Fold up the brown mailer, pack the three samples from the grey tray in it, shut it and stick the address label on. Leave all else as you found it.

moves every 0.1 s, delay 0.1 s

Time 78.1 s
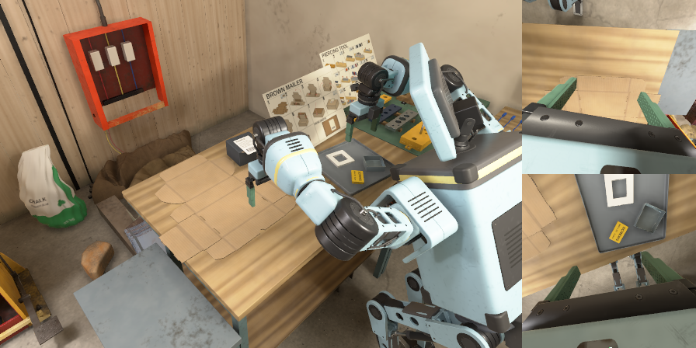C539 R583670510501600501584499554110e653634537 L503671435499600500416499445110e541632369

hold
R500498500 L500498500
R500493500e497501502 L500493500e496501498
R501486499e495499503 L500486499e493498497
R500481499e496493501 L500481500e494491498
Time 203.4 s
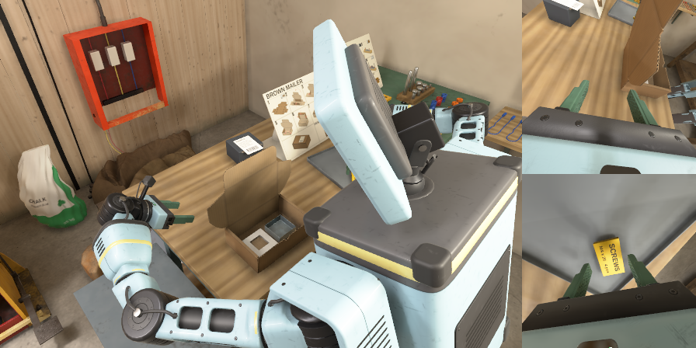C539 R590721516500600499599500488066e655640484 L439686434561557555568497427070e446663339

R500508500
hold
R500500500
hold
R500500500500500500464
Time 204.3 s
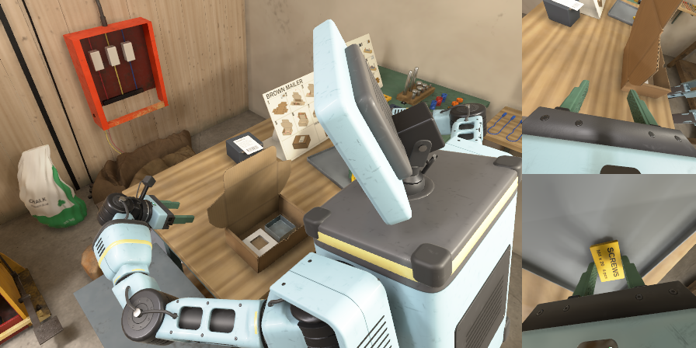C539 R590724516500600500599500488043e654641484 L439686434561557555568497427070e446663339

hold
R500493500
R499476500
R497463497500499500500
R492461490500497500500
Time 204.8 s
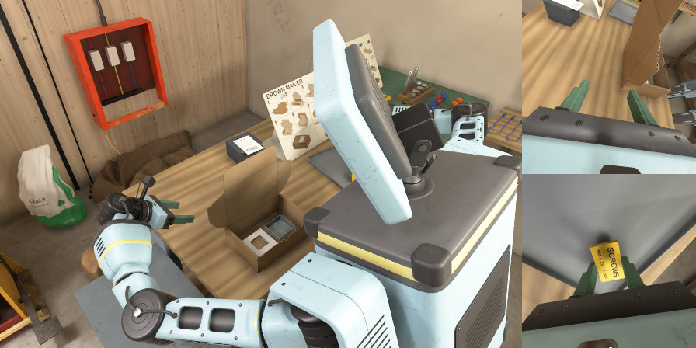C539 R590719516500600500599500488043e655640484 L439686434561557555568497427070e446663339

R482466480500494500500e497490502
R470473468500490500500
R462480460500487499500
R460488457499485499500
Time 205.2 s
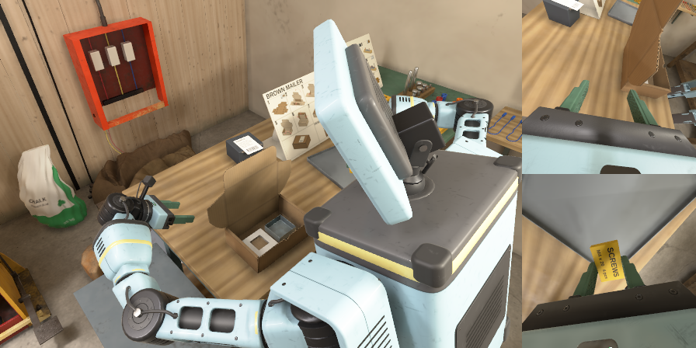C539 R582704507499600500600501497043e655636484 L440686434561557555568497427070e446663339

R460492457499485500500
R460495457499486500500e464493514
R459495456500485500500e458492514
R457496457500485500500e452494512
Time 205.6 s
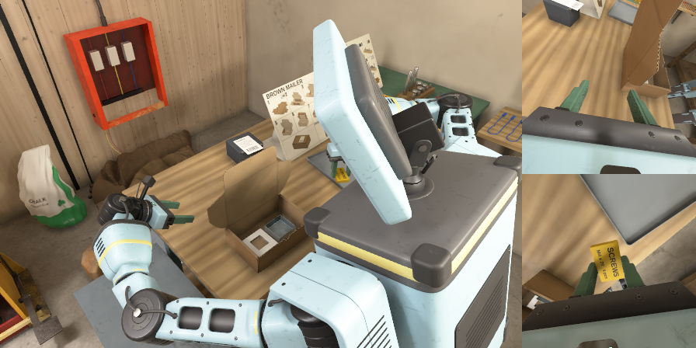C539 R564700488501600500598500519043e641634490 L440686434561557555568497427070e446663339

R456498458499486501500e448496509
R454498460499488501500
R454501461499489500500
R452500462500490500500
